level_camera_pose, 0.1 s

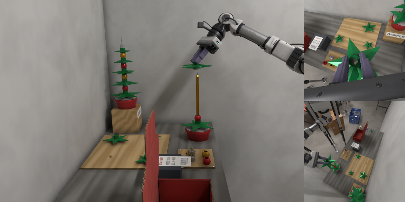R 184 157 1347, -66 70 -28, -39 0 92, 25. Base. Camera 512, -1 24 97, 100 4 0
R546539587434570472461500592025 B500500500

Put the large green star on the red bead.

R548540588434570472461500592015
